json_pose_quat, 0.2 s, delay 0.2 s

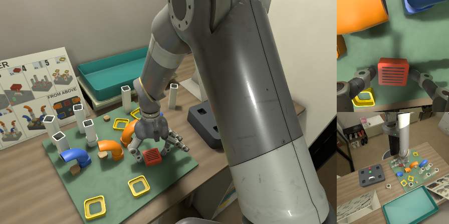R 438 275 40, -12 -7 -99, 51 -86 0, 69, tips 0 -47 176, 30 125 157, 0 45 178, -30 125 157. Camera -29 191 706, 73 6 -69, 16 -98 8
{"arm": {"position": [0.438, 0.275, 0.040], "rotation": [0.020, 0.962, 0.263, -0.068], "gripper": 0.069, "thumb": [0.000, -0.047, 0.176], "index": [0.030, 0.125, 0.157], "middle": [0.000, 0.045, 0.178], "ring": [-0.030, 0.125, 0.157]}}

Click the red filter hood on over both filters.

{"arm": {"position": [0.438, 0.275, 0.038], "rotation": [0.019, 0.962, 0.263, -0.067], "gripper": 0.063, "thumb": [0.000, -0.042, 0.176], "index": [0.030, 0.124, 0.158], "middle": [0.000, 0.040, 0.178]}}
